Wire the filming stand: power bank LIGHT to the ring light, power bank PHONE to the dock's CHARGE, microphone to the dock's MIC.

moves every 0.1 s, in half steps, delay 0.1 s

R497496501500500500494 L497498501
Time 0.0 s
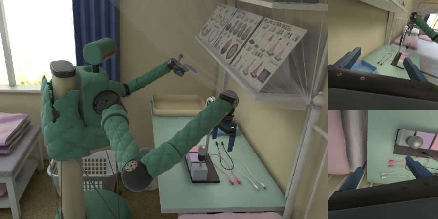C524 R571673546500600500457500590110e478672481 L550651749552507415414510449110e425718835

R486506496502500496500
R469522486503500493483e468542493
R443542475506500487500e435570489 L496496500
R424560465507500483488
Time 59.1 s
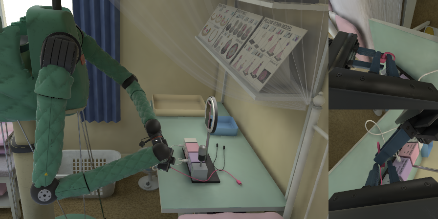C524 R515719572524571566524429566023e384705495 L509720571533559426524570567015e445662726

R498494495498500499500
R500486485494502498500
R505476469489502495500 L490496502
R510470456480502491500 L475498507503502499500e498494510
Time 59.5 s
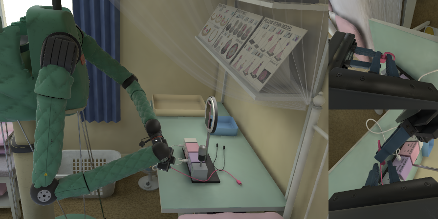C524 R515717569526573563524431569023e385704493 L509720571533559426524570567015e445662726

R516472453471502487503 L455500513503502497500e486498518
R518480453459504484500 L438500521506504496500e472502525
R519484456453504482500 L425500526506504496500e459506530
R521486457453504482500 L426500529507504499500
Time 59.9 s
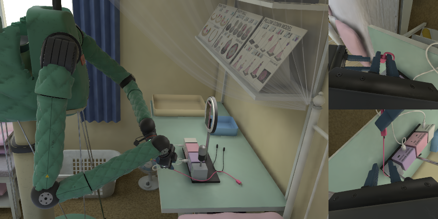C524 R519713559535583542519449584026e389702486 L498720575533561428528567569015e439663731

R522484455453504482504 L424502530507504499500
R523484453451504483500 L425504533508504497500
R522482455452504481500 L427504534509506495500
R521482457453504482500 L429502532509506495500
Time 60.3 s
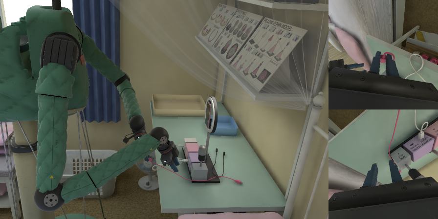C524 R524711550547587512517477596030e396700480 L483721581532564430531562572015e429664738

R519482460459504484503 L429502537511506496500e466488533
R515484470466504487500 L427504538511506496500e466486533
R507490479477502492500 L429504539511506494500e465486535
L429504537511506494500
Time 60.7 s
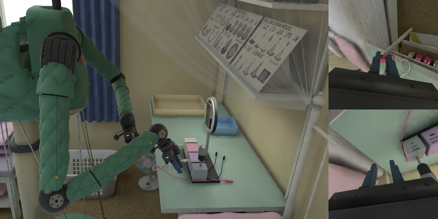C524 R528708543555583491518499598033e400698477 L469722589532568434536556575015e420662745

L429504539511506496500
L430504540511506496500
L435502533509504495500
L442502529507504499500
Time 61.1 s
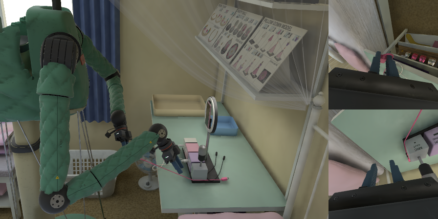C524 R528708543555583490518500598033e401699476 L455723596532571438541549577015e410661751

L466500518505502498500e489486515
R500498500 L486500507e504490506
Le508496501
hold
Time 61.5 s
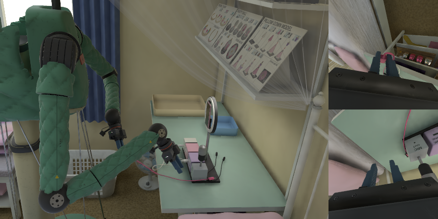C524 R528708543555583490518500598033e401698476 L451724599532573439542547578015e408659753

hold
hold
hold
R496496498
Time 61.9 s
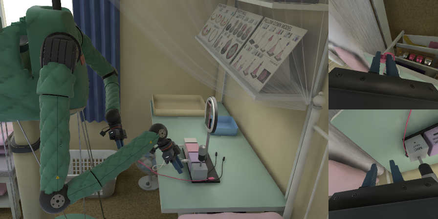C524 R528708543555583490518500598033e401698476 L451724599532573439542547578015e408659753

hold
R496498498 L498498499
hold
hold
L490510518503504499500
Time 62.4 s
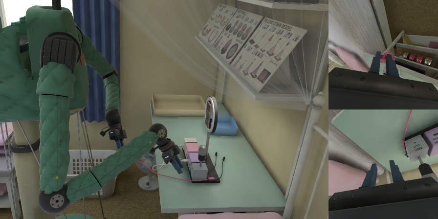C524 R528708543555583490518500598033e400698476 L451724599532573439542547578015e408659753

L480520535505506498500
L477526549506506496500
L476526546506506496500
L475526548506506496500
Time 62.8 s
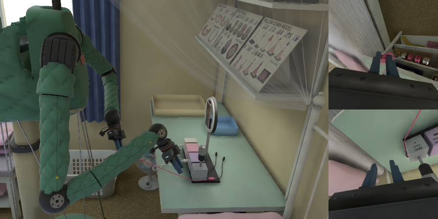C524 R528708543555583490518500598033e400698476 L448729607531574440547543577015e404655758

L474526545506506496500
L473526547507506499500
L469524546508504501500e488472523
L471516536506502502500
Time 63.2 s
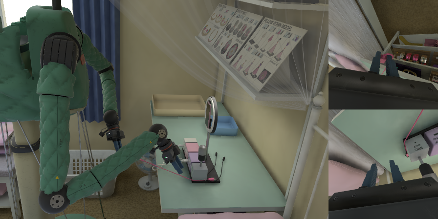C524 R528708543555583490518500598033e400698476 L445734615531575442552538576015e399651762

hold
hold
hold
hold
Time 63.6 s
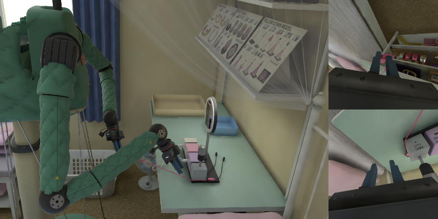C524 R528708543555583490518500598033e400698476 L445735616531575441553537576015e398650763

hold
R502510516 L495498502
R506524535501496503500 L506500496
R510544561500494504500e530514537 L517500492
R515554576500492504497 L523498488503498503500
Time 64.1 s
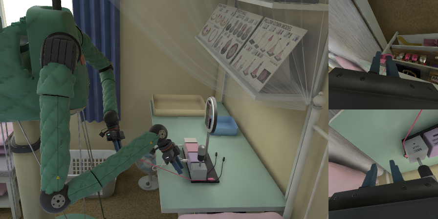C524 R529712547554584491516500599033e403700480 L446735615531575442553537576015e401651761

R517562586502492505500 L526498485
R517560581501492507500 L527498483
R513548567 L518498488
R508532547501496503500
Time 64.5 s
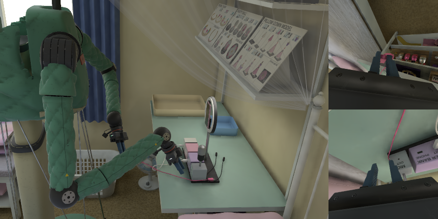C524 R532724564551586494511501599030e408704492 L452735613530576443552537577015e407652759

R502518525 L500498496
hold
R498498499
hold
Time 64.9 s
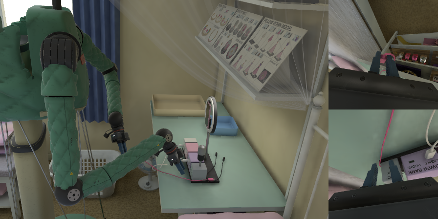C524 R533728569550586495510500599030e409705494 L452735612530576443552537577015e407652758

hold
hold
R501498498
R502498496
hold
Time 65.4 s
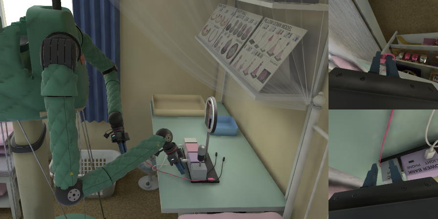C524 R533728569550586495510500600030e409705494 L452735612530576443551537577015e407652758

hold
L499498497
hold
R498512499
R500536500
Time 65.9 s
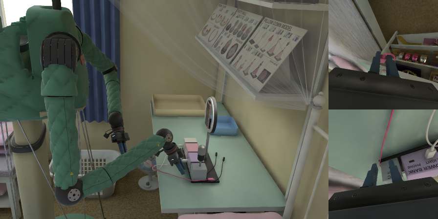C524 R534728569550586495510500600030e409705494 L452735612530576443551537577015e407652758

R502552501
R502554501e501502503
R500542500
R499522497
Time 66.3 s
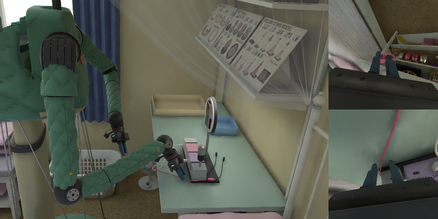C524 R534739569550586495510500599030e408705494 L453735612530576443551537577015e407652758

R499508497
hold
hold
R498498499502500501470
hold
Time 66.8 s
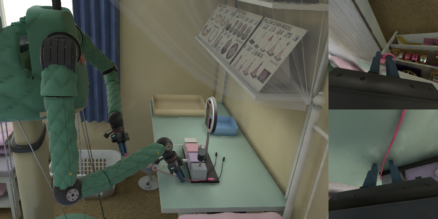C524 R534740569550586495510500600030e407705494 L452735612530576443551537577015e407652758

hold
hold
hold
hold
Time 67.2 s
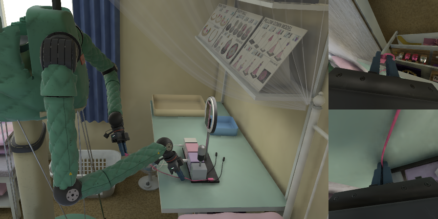C524 R534740569550587495510500599003e407705494 L453735612530576443551537577015e407652758

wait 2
R500486489 L511494494503496499500
R502472479 L527488492505494498500
R506456466 L544480489511490496500e533510479
R509450458 L558478488513486495500e540514474
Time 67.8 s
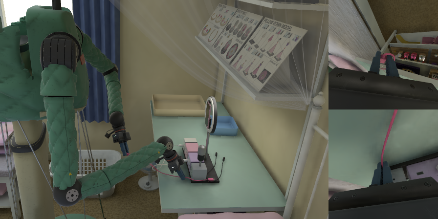C524 R535736566550587495510500600003e408704492 L458734611533578447549534580015e410654756

R519452447 L565476487516484494500e542518468
R524460441 L567476487516484494500e543520466
R528464440498498499500 L564474488516484494500e544518464
R532466442 L565474487514482493500e547518462
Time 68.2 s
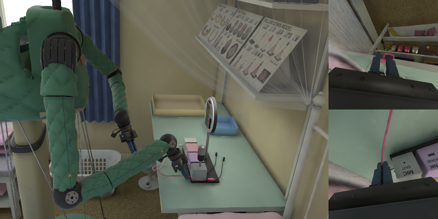C524 R539728555550587495509500600003e411701484 L471729609542581459541523588015e418658750

R538462447 L565474487514482493500e550516461
R542460453500498500500 L564474488516484494500e551514457
R544456460 L564474488516484494500e551512457
R543452466500496500500 L564474488516484494500e552512455
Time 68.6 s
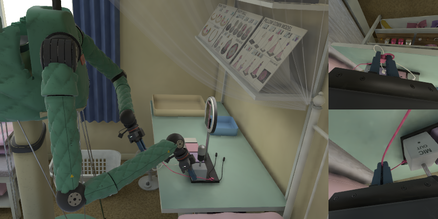C524 R548720545550586496508500600003e418697478 L485724606549583473531512594015e428661742

R536448477500496500500 L561474490514484493500e550512454
R529440482500494500500 L559474491514484493500e550508456
R519432491 L549478493511486494500
R511428496500496500500 L535482495509490495500
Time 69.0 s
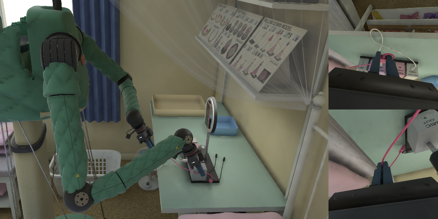C524 R555709541550587498505500600003e425694475 L497720604555583487521502598015e437663733

R506424502500496500500 L516490498
R506422502500494500500 L504494502503498499500
R503436503
R502454501 L497498501
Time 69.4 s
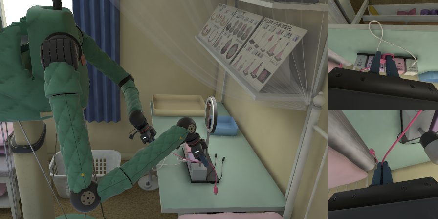C524 R556695541550587499502500600003e432692474 L500719604556582490518500598015e439663731

R502474501
R500488500498498499500
L497498503
hold
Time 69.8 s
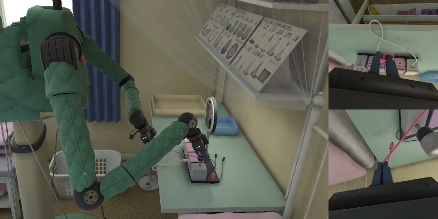C524 R556692541550587500501500600003e434692474 L500719604556582490519500598015e439663731

hold
hold
hold
hold
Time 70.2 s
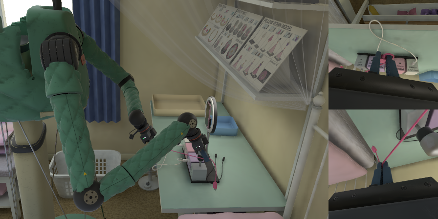C524 R556691541550587500501500600003e434692474 L500719604556582490519500598015e439663731

hold
hold
hold
hold
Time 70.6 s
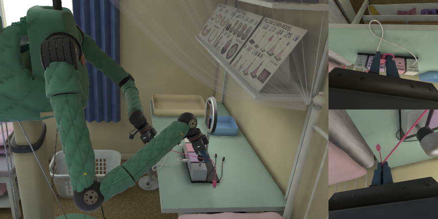C524 R556691541550587500501500600003e434692474 L500719604556582490519500598015e439663731

hold
hold
hold
hold
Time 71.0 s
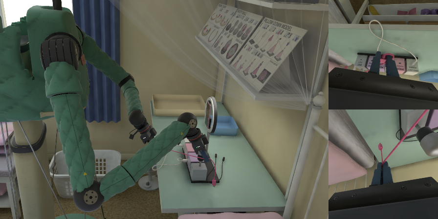C524 R556691541550587500501500600003e434692474 L500719604556582490519500598015e439663731

hold
hold
hold
hold
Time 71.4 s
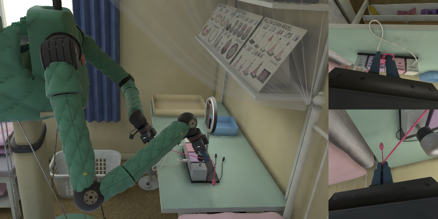C524 R556691541550587500501500600003e434692474 L500719604556582490519500598015e439663731

hold
hold
hold
hold
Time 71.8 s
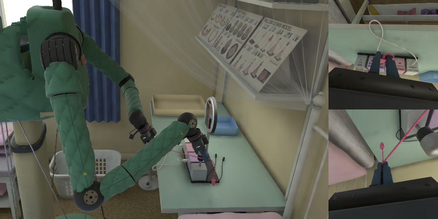C524 R556691541550587500501500600003e434692474 L500719604556582490519500598015e439663731

hold
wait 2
R491504507500506500500
R480510515500514500500
R467520527500520500500
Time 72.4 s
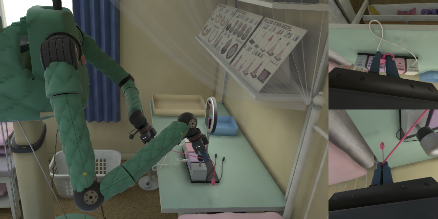C524 R556692542550587499503500600003e432693476 L500719604556582490518500598015e439663731

R457524534500526500500
R453528534498528499500
R451528533498526499500
R453530528501524498500
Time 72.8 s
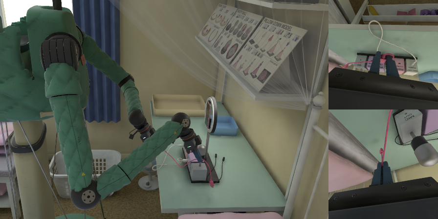C524 R547698548549587489521500598003e426699485 L500719604556582490518500598015e439663731

R454532521501520498500
R450538515499514497500
R451536507499510497500e459508504 L499498502
R451538498499506497500 L509500508500496500500
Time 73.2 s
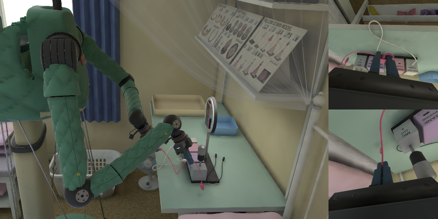C524 R538705552548586483533500594003e416702489 L500719604556582490518500598015e439663731

R452540495499502497500 L521504518500492500500
R451544492497500497500 L536508529500488500500
R452544490497500497500 L545512537500486500500e503492508
R452542490 L550512541498484499500e506490507
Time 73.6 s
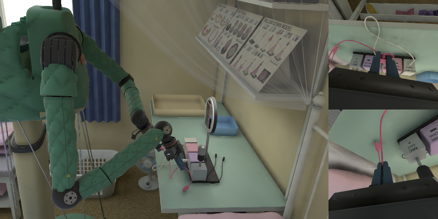C524 R528714550550585481535500594003e404702485 L505720608556583493512500599015e438663732

R451542492499500497500 L551512544498482499500e504492506
R451540492500500496500 L549512543500482500500e502496501
R451542492 L550512541500484500500e503496499
R451542492499500497500 L548514536501486498500e506498496
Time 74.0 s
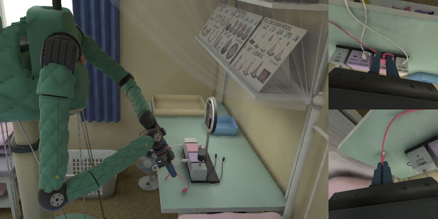C524 R519723549552583481535500594003e392700481 L516724617556583500500500600015e439662733

R450544494499500497500 L547518533501488498500e507500494
R450544494499500497500 L542520523500490500500e510502491
R453542493499500497500 L539524515
R459534493 L535528509
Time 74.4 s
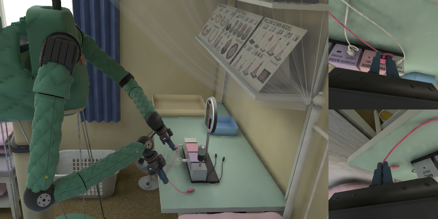C524 R509733547553582480535500594003e381698478 L525728623556583504492500600015e440662731

R472522494 L531526505
R484510497 L519516502
R492504499
hold
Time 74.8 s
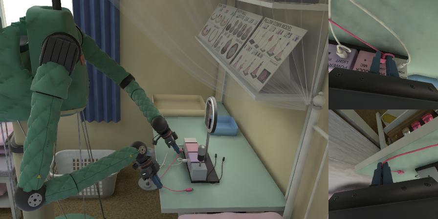C524 R504737546553582480535500594003e377697477 L531733624556583504492500600015e441663730

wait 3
R497496501
R497496503 L497496503
hold
hold
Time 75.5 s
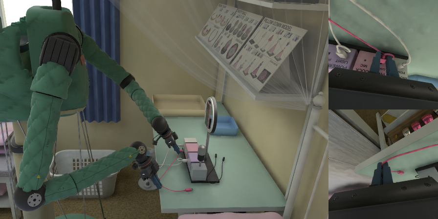C524 R504737546553582480535500594003e377697477 L531733624556583504492500600015e441663730

hold
L501498498
L505498498
L508498497
L509496500
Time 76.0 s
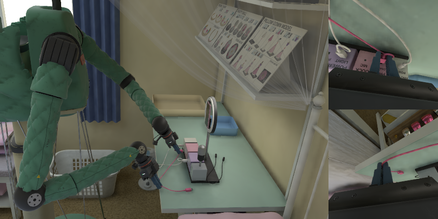C524 R504737546553582480535500594003e377697477 L532733623556583504492500600015e441663729

L509496500
L508496501
L508498501
L510498502500498500500
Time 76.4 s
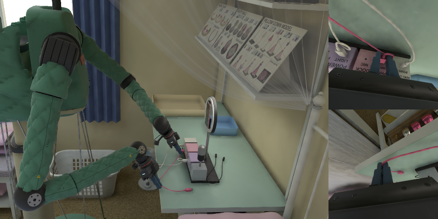C524 R504737546553582480535500594003e377697477 L534733623556583504492500600015e442663729

L513498501
L516498503e514494493
L519498502
L521498502
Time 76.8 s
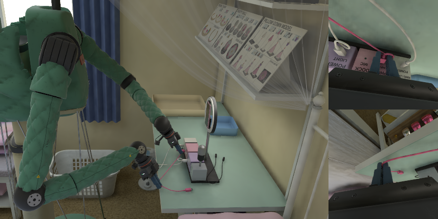C524 R504737546553582480535500594003e377698478 L535733623555583505491500600015e444662728

hold
L500498500
hold
hold
